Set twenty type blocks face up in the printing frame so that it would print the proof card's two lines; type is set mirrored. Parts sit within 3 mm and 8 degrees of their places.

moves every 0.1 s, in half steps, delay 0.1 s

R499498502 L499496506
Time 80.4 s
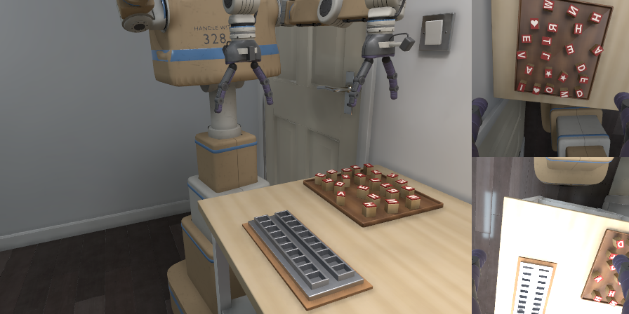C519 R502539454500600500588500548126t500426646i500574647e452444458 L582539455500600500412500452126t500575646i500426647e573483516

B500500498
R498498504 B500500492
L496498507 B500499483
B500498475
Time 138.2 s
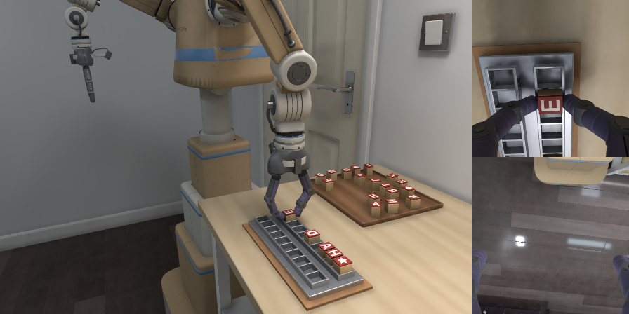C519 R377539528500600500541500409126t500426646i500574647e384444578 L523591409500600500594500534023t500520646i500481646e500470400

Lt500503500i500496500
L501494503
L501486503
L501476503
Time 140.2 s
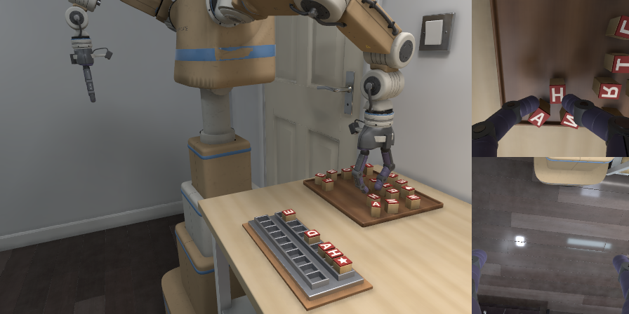C519 R377539528500600500541500409126t500426646i500574647e384444578 L575587428499600500592501538023t500520646i500481646e539482409

hold
hold
L499510502
L497522501
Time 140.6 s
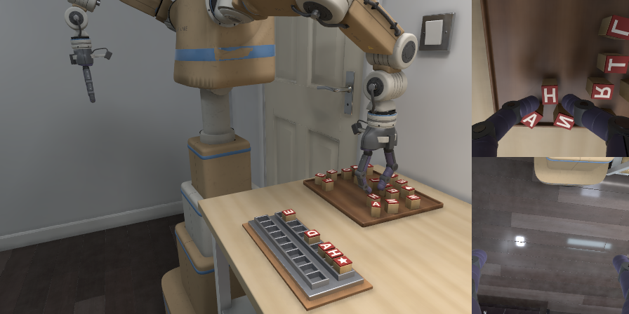C519 R377539528500600500541500409126t500426646i500574647e384444577 L576587429500600500592500538023t500520646i500481646e540482410

L498526499
L502522501t500495500i500504500
L501514503
L501506503i500504500
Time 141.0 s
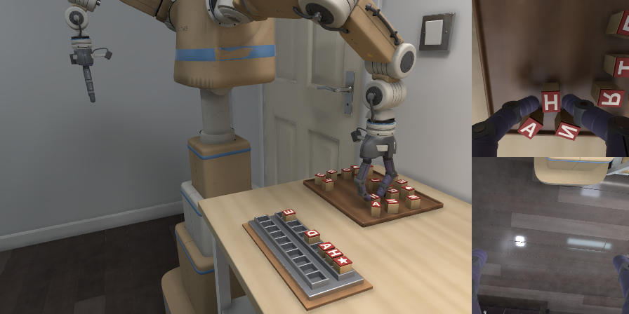C519 R377539528500600500541500409126t500426646i500574647e384444577 L576592429500600500592500538021t500519646i500481646e542484411

Lt500497498i500505498
Lt500492496i500513495
Lt500489495i500517493
Lt500489496i500517493
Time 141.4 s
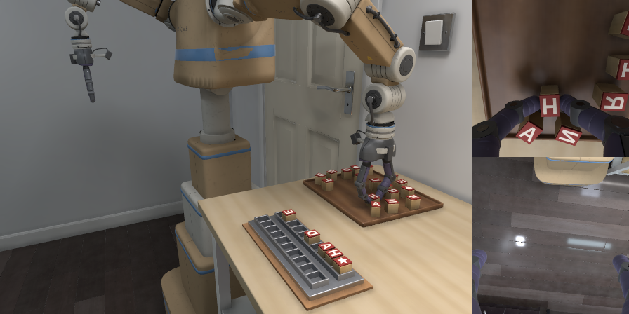C519 R377539528500600500541500409126t500426646i500574647e384444577 L576593429500600500592500538015t500516645i500484646e542485411

L501494503t500488495i500518492
L501480503t500487495i500519492
L501464503t500488495i500518492
L499450502
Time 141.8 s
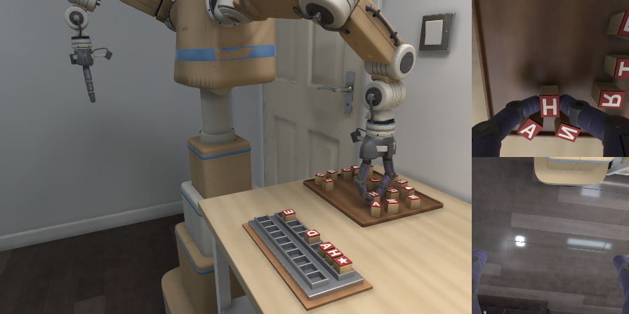C519 R377539528500600500541500409126t500426646i500574647e384444577 L576591429500600500592500538014t500515645i500485646e541484411

L497446501
L488454489499510502500
L471470474499526502500
L446480452500546500500
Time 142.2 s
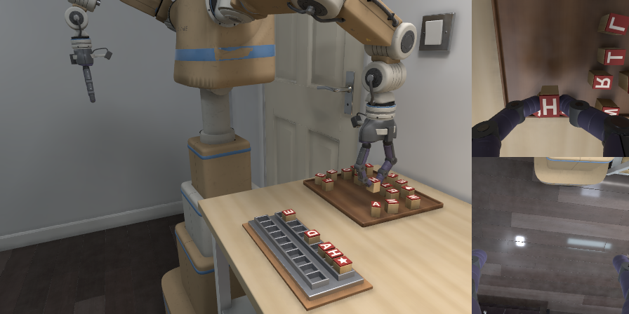C519 R377539528500600500541500409126t500426646i500574647e384444577 L574582427500600500594500533014t500515645i500485646e537480408

L424488432500564500500
L414492423500574500500
L408496415500580500500
L408496417500578500500e411480486
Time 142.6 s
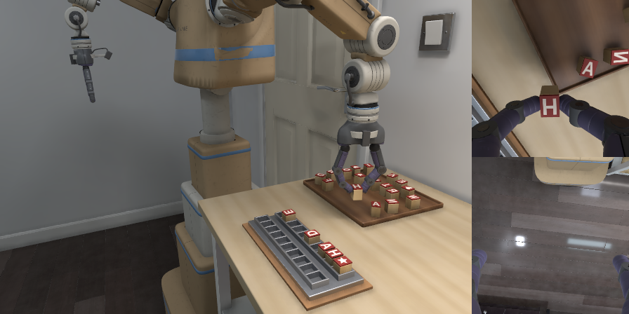C519 R377539528500600500541500409126t500426646i500574647e384444577 L558580412500600500599500487014t500515645i500485646e521474402

L407498414499578502500
L406500416500580500500
L407502414500580500500
L411504419500574500500
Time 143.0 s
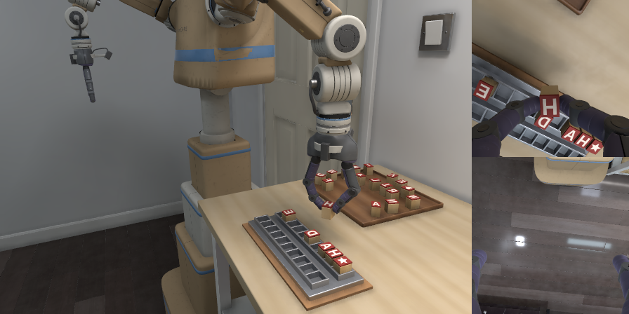C519 R377539528500600500541500409126t500426646i500574647e384444578 L538580394500600500575500434014t500515645i500485646e503470400

L416508426499570502500
L436506445497554501500
L458504463497538501500
L480500483499518502500
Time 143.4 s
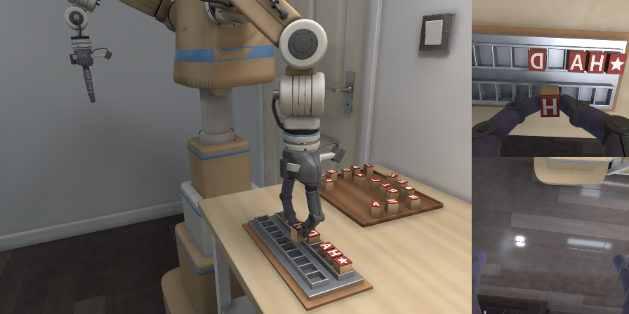C519 R377539528500600500541500409126t500426646i500574647e384444578 L522582379500600500539500408014t500515645i500485646e491471401

hold
hold
hold
hold
hold
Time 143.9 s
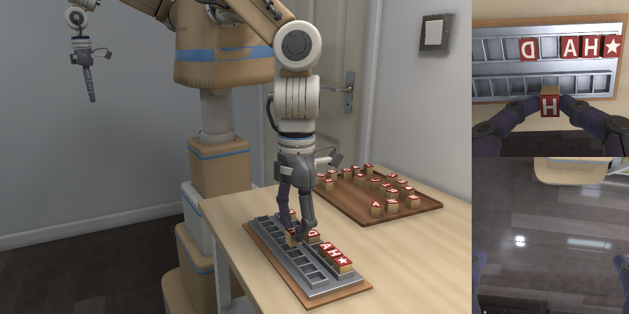C519 R377539528500600500541500409126t500426646i500574647e384444578 L520582378499600500534500406014t500515645i500485646e490472401

hold
L503496504
hold
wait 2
L504506502
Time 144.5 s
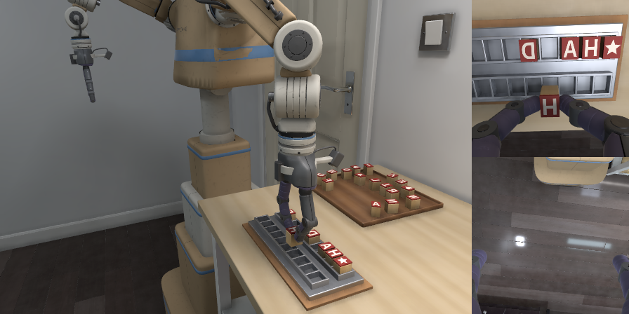C519 R377539528500600500541500409126t500426646i500574647e384444578 L520582378499600500534500406014t500515645i500485646e490472401

L504516502
L504522502
L501522503
L501520503
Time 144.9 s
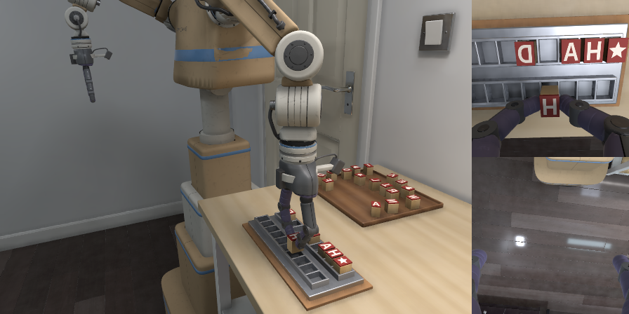C519 R377539528500600500541500409126t500426646i500574647e384444578 L521587378499600500534500406014t500515645i500485646e492475400

L501518503t500492497i500514495
L503512504t500497499i500505498
L501504503t500501500i500499500
Lt500503500i500497500
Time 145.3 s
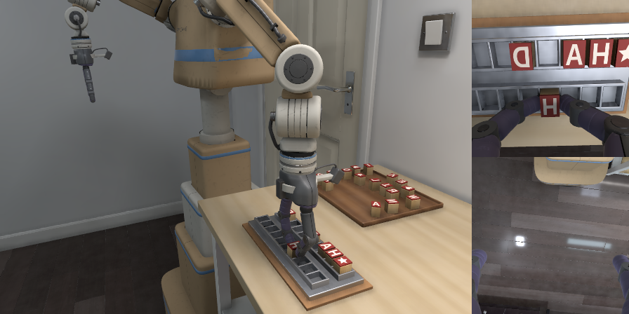C519 R377539528500600500541500409126t500426646i500574647e384444578 L521590378499600500534500406015t500516645i500484646e493478400

Lt500505500i500495500
Lt500506500i500494500
L501498503i500496500
hold
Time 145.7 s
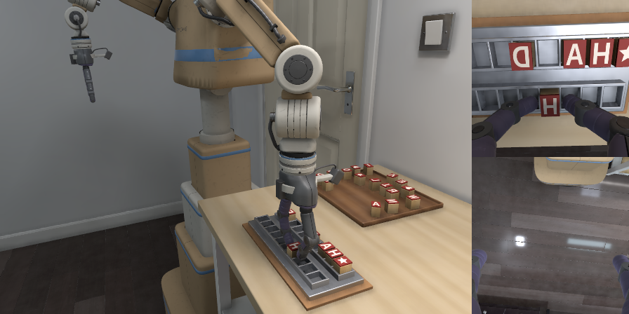C519 R377539528500600500541500409126t500426646i500574647e384444578 L521591378499600500534500406026t500521646i500479646e493478400

L501494503
L501484503
L501474503
L501464503i500499501
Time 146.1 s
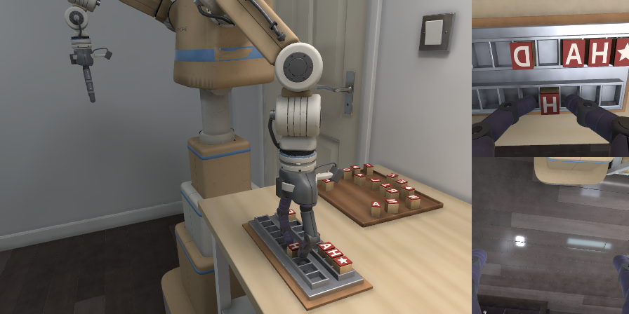C519 R377539528500600500541500409126t500426646i500574647e384444578 L521589378499600500534500406029t500523645i500478646e493477400

L502460505500502500500
L513468514501506498500
L529478526500510500500
L554488543500518500500
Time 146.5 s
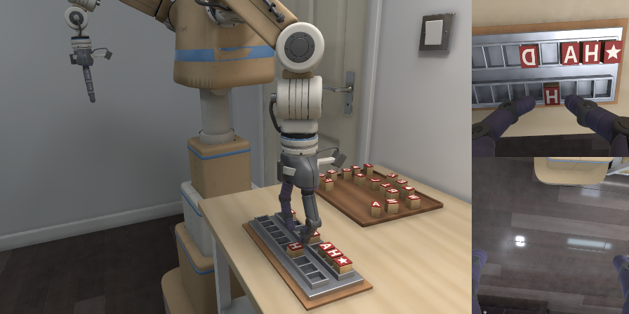C519 R377539528500600500541500409126t500426646i500574647e384444578 L522583379500600500532500405030t500523645i500477647e491473401

L573492560500526500500
L585494568500530500500
L591496573500532500500
L593498574500534500500
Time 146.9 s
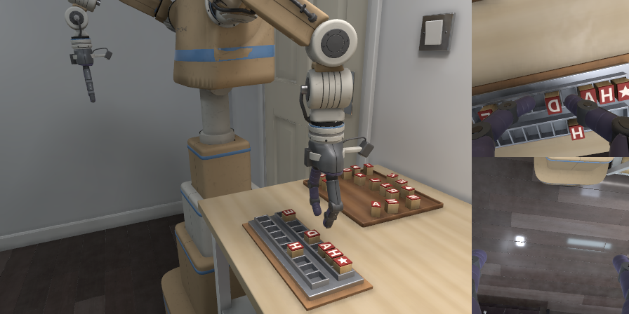C519 R377539528500600500542500409126t500426646i500574647e384444578 L538582391500600500513500401030t500523645i500477647e497475400

L591498573500534500500
L592502576500534500500
L588508574500532500500
L585514570500532500500
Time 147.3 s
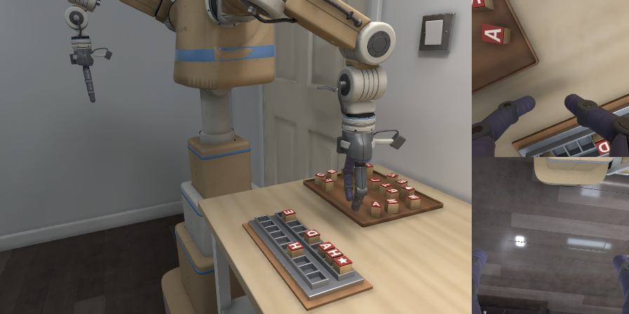C519 R377539528500600500541500409126t500426646i500574647e384444578 L557582406500600500489500401030t500523645i500477647e512480400

L580518563500530500500
L563518552500524500500
L543512535500516500500
L520504517
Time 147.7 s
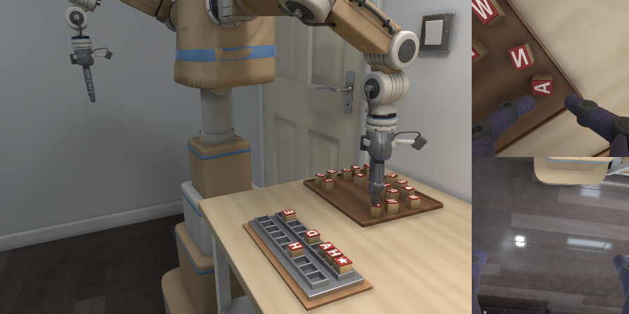C519 R377539528500600500541500409126t500426646i500574647e384444578 L572587418500600500470500404030t500523645i500477647e531482406

hold
L499498502
hold
hold
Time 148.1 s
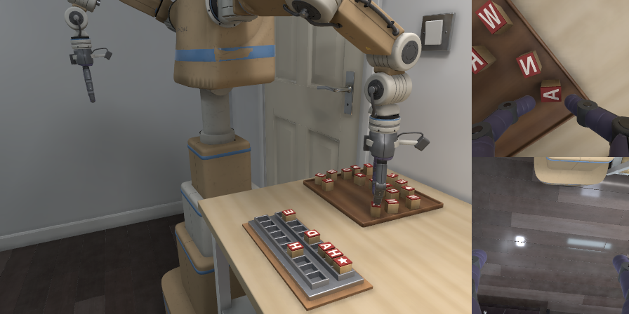C519 R377539528500600500541500409126t500426646i500574647e384444578 L573587419500600500469500405030t500523645i500477647e535482407

hold
L501510503
L500522500
L502524501
L501520503t500496501i500506500
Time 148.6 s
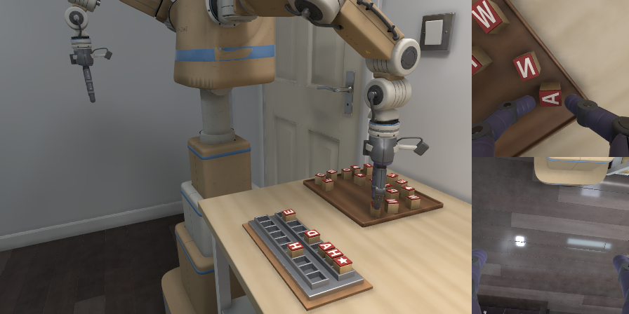C519 R377539528500600500541500409126t500426646i500574647e384444578 L573590419500600500469500405030t500523645i500477647e536482408

L501514503
L501506503t500496500
Lt500497499i500505498
L501498503t500494498i500510497
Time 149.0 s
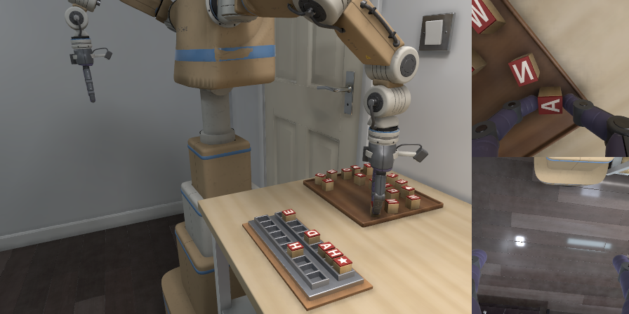C519 R377539528500600500541500409126t500426646i500574647e384444578 L573593419500600500469500405022t500519646i500481647e538483409

Lt500493497i500512495
Lt500493497i500511496
L501494503t500492497
L501480503t500491497i500512496
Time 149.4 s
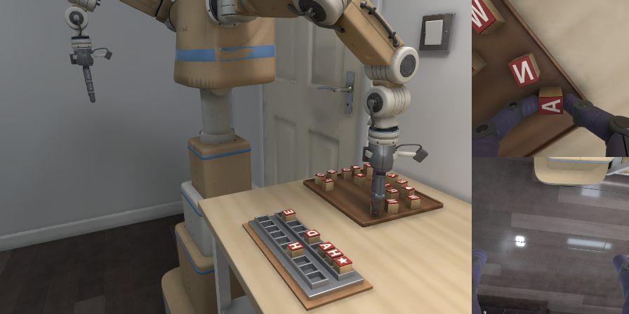C519 R377539528500600500541500409126t500426646i500574647e384444578 L573593419500600500469500405020t500519646i500483646e538483409

L501462503t500490497i500514495
L499450502
L497446501
L487454495500508500500t500491497i500513495
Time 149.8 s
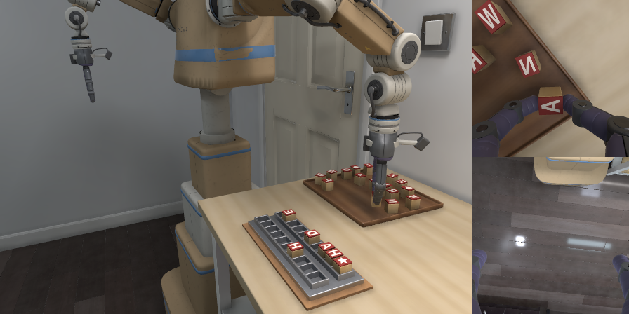C519 R377539528500600500541500409126t500426646i500574647e384444578 L573586419500600500469500405019t500518646i500483646e534482407

L470468489500518500500
L444480478499532502500e438490477
L424486468499544502500t500492497i500512496e420492477
L410492461499550502500
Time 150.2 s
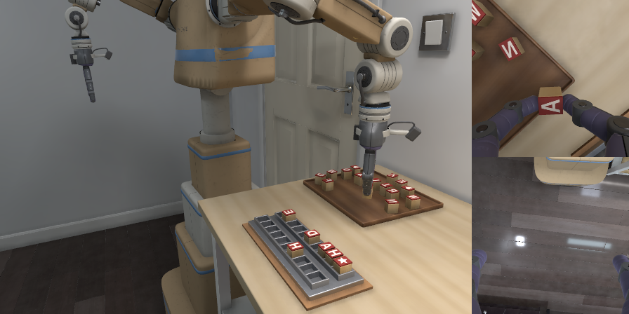C519 R377539528500600500541500409126t500426646i500574647e384444578 L565580415500600500454500411019t500518646i500483646e524481403

L404496460500554500500
L404500460500554500500
L404504460500554500500
L405508461499552502500
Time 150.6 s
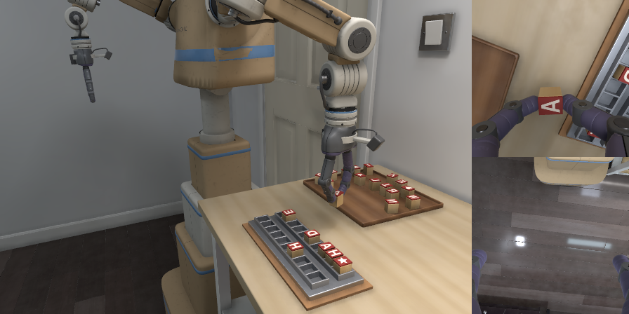C519 R377539528500600500541500409126t500426646i500574647e384444578 L545580406501600500423500436019t500518646i500483646e504480400

L413510465499548502500
L435508474500538500500
L457504483500524500500
L479502492499512502500
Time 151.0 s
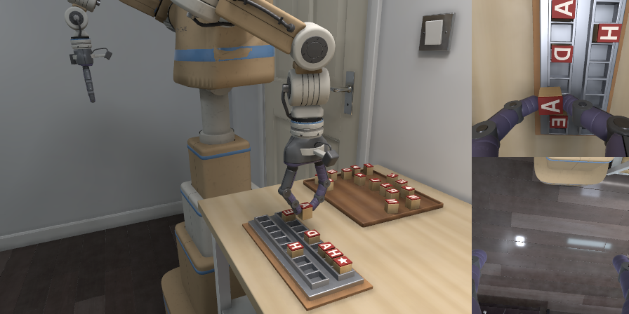C519 R377539528500600500542500409126t500426646i500574647e384444578 L528582399500600500407500463019t500518646i500483646e487480401

L494498499499504502500
hold
L501496503500500500500
L501500503
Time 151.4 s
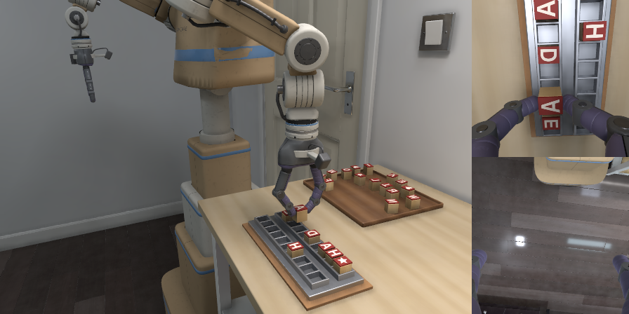C519 R377539528500600500541500409126t500426646i500574647e384444578 L526582398500600500406500466019t500518646i500483646e484480402

L501508503
L503516504t500493498i500511497
L503522504
L501522503
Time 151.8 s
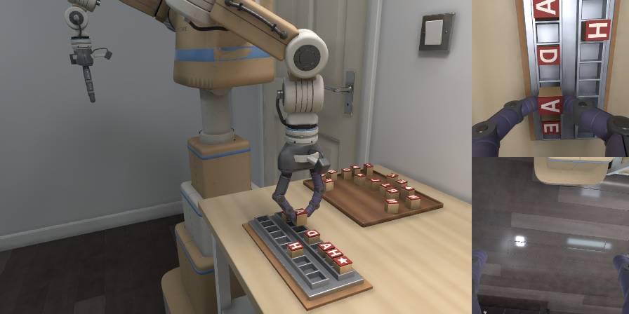C519 R377539528500600500541500409126t500426646i500574647e384444578 L526585398500600500406500466020t500518646i500482647e485481402

L501520503i500510496
L501518503t500495498i500507497
L501512503t500498499i500503499
L501506503t500501500i500499500
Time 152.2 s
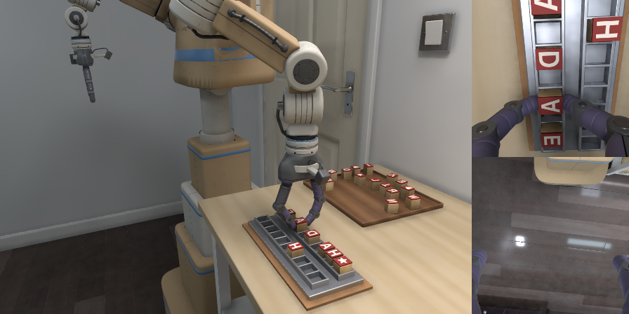C519 R377539528500600500541500409126t500426646i500574647e384444578 L526590398500600500406500466020t500519646i500482647e486484402

Lt500503500i500497500
Lt500505500i500495500
Lt500506500i500494500
Lt500503500
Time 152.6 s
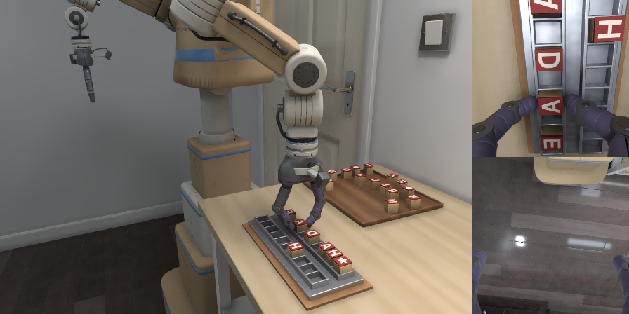C519 R377539528500600500541500409126t500426646i500574647e384444578 L527591398500600500406500466028t500523646i500479647e487485402

L501494503i500498500
L501486503
L500476504
L500464504
